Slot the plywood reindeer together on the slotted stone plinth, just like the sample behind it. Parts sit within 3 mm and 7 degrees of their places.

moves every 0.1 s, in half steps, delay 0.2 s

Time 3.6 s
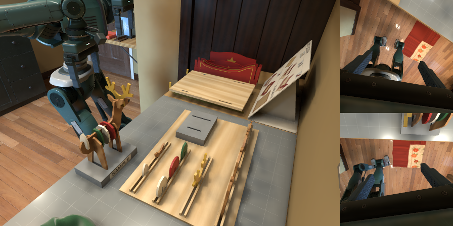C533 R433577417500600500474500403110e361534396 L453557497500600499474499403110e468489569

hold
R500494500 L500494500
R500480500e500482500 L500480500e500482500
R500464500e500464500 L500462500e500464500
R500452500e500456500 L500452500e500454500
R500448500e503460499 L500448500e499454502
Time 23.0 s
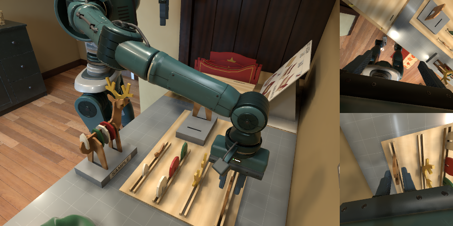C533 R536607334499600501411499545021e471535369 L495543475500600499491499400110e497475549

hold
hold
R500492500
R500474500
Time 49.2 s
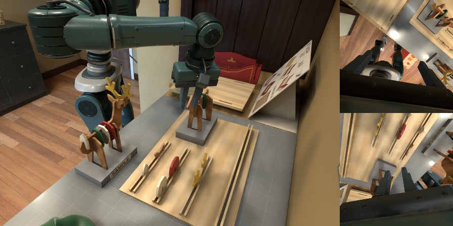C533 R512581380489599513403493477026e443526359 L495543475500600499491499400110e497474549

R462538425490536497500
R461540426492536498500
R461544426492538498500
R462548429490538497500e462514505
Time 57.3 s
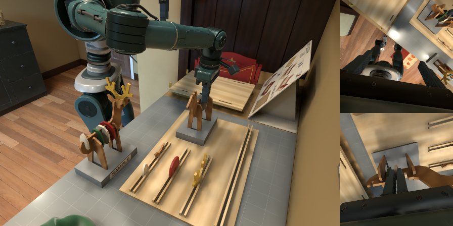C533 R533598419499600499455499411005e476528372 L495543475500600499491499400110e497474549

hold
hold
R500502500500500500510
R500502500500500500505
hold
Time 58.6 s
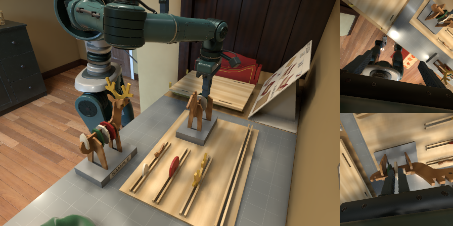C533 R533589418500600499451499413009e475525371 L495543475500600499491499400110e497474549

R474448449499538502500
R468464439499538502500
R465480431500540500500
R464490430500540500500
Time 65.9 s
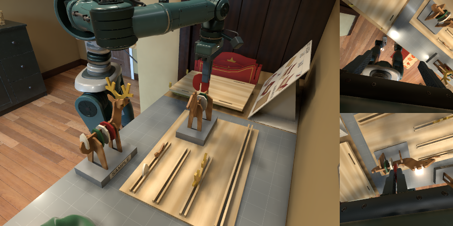C533 R531577415500600499452499413005e470525368 L495543475500600499491499400110e497474549

R500500500
hold
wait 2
R500506500
R500514500
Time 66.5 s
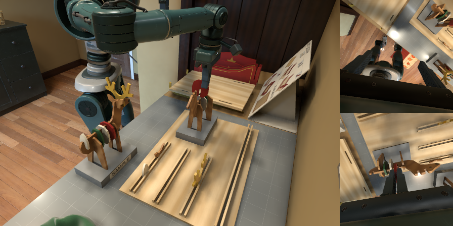C533 R531581415500600499455499411005e471526368 L495543475500600499491499400110e497474549

R500522500
R500526500
R498528499
R500528500
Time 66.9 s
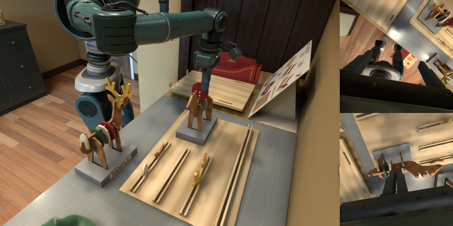C533 R531584415500600499455499411005e471527368 L495543475500600499491499400110e497474549

R500528500
R500528500
R500528500e501500498
R498528499e500500500
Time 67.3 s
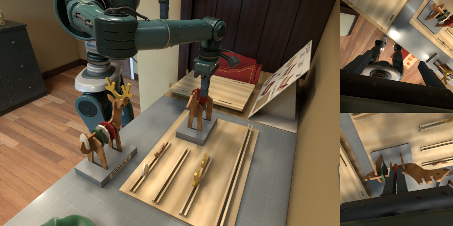C533 R531590415500600499455499411005e471529368 L495543475500600499491499400110e497474549

R500528500
R500528500
R500522500
R500512500
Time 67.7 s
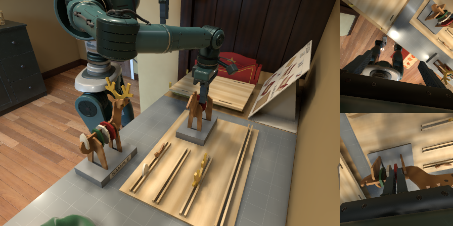C533 R530597415500600499455499411005e471530369 L495543475500600499491499400110e497474549

R500506500
hold
hold
R500502500500500500510
R500502500500500500505
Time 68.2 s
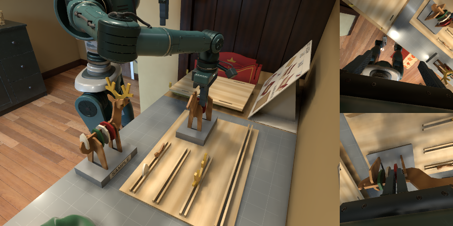C533 R531599414500600499455499411005e472531369 L495542475500600499491499400110e497474549

hold
hold
R500488500
R500472500
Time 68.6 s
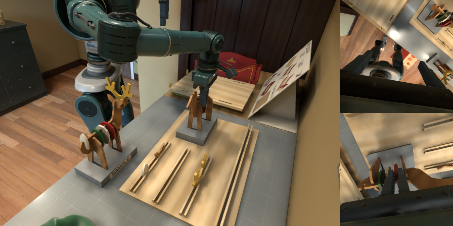C533 R531599414500600499455499411009e472531369 L495543475500600499491499400110e497474549

R500446500500506500500
R499422497500512500500
R495410493500522500500
R488414485500532500500
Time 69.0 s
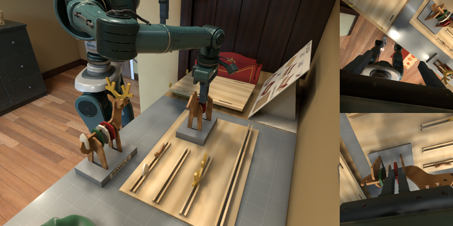C533 R531593415500600499453499412009e471530369 L495543475500600499491499400110e497474549

R475428474500538500500
R461444458500540500500
R451468446500540500500
R444490438500540500500
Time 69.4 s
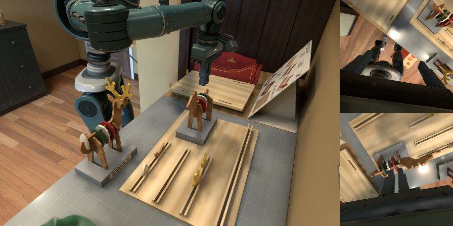C533 R529577412500600499439499421009e467525366 L495543475500600499491499400110e497474549

R443510440499540502500
R443524440499540502500
R445534441500540500500
R447538442500540500500
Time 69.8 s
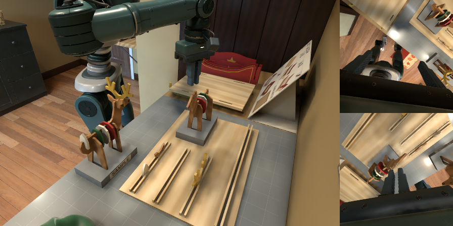C533 R517572399500600499417500445009e452525361 L495543475500600499491499400110e497474549

R448540444502540501517
R448542444500540500500
R448544444500540500500
R449544445500538500500
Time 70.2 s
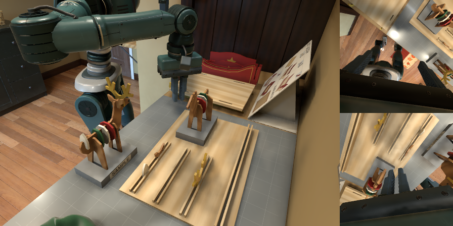C533 R505580387500600499404500471015e435529358 L495543475500600499491499400110e497474549

R451546446500540500500
R453548447499540502500e444508510
R456554451500540500500e450508510 Le497504501
R458560454500538500500e459504511
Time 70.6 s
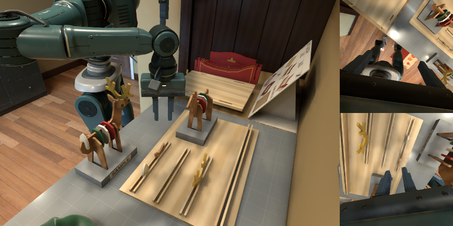C533 R495590376500600499400500499026e420530359 L495543475500600499491499400110e497474549

R462566460500540500500e470498507 Le500496500
R469572469500540500500e486498506
R478570478500534500500e498500504
R488562487500524500500
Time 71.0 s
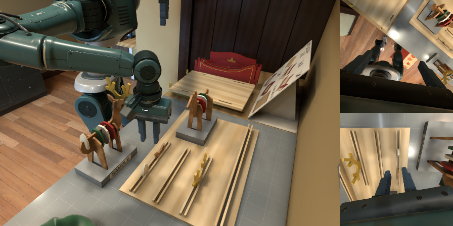C533 R486602366500600499404500528026e412531361 L495542475500600499491499400110e497474549

R496542494500512500500
R498520499
hold
hold
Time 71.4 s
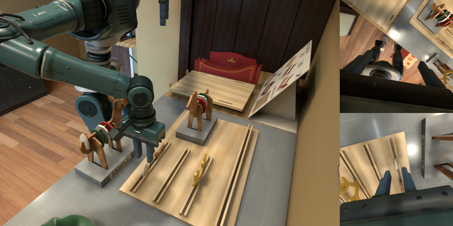C533 R483614363500600500411500545026e413531361 L495542475500600499491499400110e497474549

hold
R500520500
R500540500
R497544501
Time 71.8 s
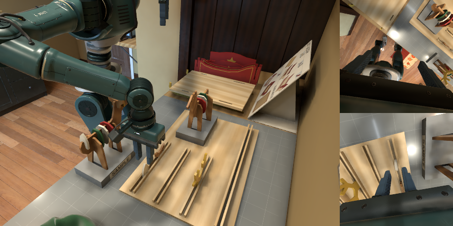C533 R482615362499600499411500545026e413531361 L495543475500600499491499400110e497474549

R498532499
R500516500
R500506500
hold
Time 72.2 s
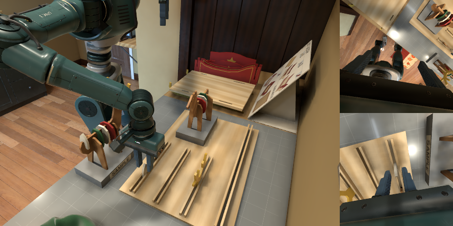C533 R482624362499600499411500545026e416531360 L495543475500600499491499400110e497474549

R500500500498500499474
hold
hold
hold
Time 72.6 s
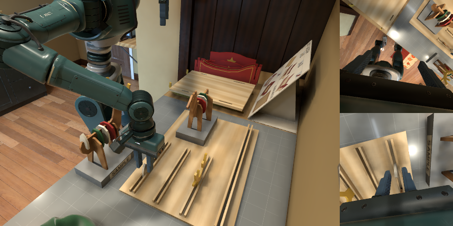C533 R482624362500600499411500545026e417531360 L495543475500600499491499400110e497474549

hold
hold
R500496500
R500482500
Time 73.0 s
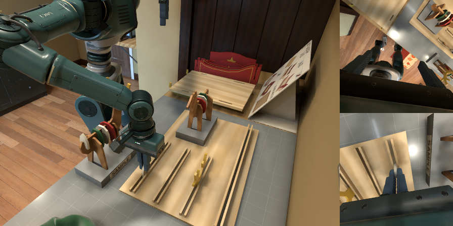C533 R482624362500600499411501545005e417531360 L495543475500600499491499400110e497474549

R502462501500498500500
R504434506500488500500
R510412512500476500500
R518402522500466500500e486506506
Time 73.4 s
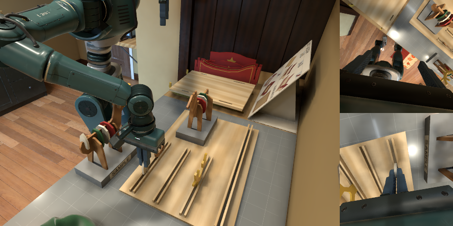C533 R483618363500600499410501544005e415530360 L495543475500600499491499400110e497474549

R526402533501462503500e503510499
R534408544499460502500
R541414552499460502500
R547422562500460500500
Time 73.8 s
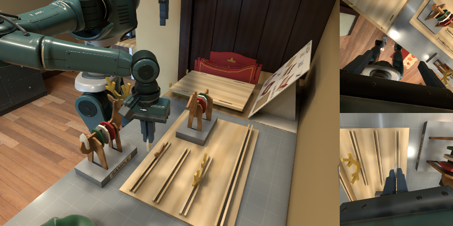C533 R486598368500600499402500521005e411531361 L495542475500600499491499400110e497474549

R550430566502460501500
R553436572502460501500
R556442575500460500500
R559448579500462500500
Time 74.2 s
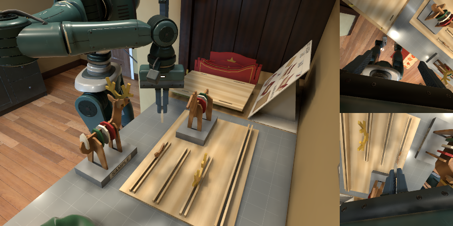C533 R496582381500600499400500492005e422530359 L495543475500600499491499400110e497474549

R560454580500462500500
R562458581500460500500
R562462581500460500500e601474522
R563466584502462501500e601470531
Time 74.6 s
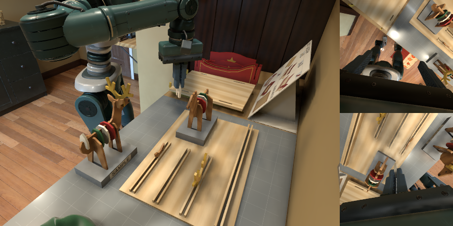C533 R507572396500600499405500468005e442527359 L495543475500600499491499400110e497474549

R564472586502462501500e601472540
R567484585500462500500e599480548
R567496585501460498500e594484554
R561520583501460498500
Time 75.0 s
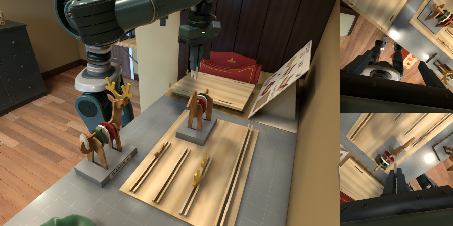C533 R522564416499600499420499440005e463521365 L495543475500600499491499400110e497474548

R556544575501462498500
R544570556501462498500
R529584535501464498500
R512580515500474500500
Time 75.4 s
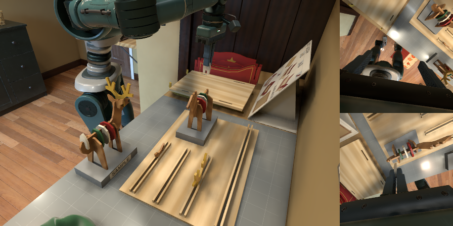C533 R535570432500600499440499420005e481520376 L495542475500600499491499400110e497474549

R503560504500486500500
R500532500
R500512500501498498500
hold
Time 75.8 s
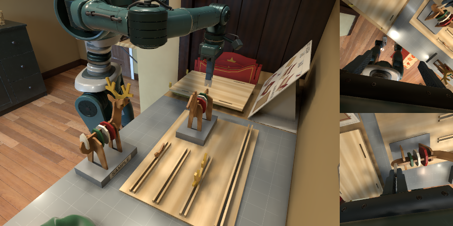C533 R537584436499600499454499411005e486527380 L495543475500600499491499400110e497474549

hold
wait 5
R499506502
R497512501
R497518501
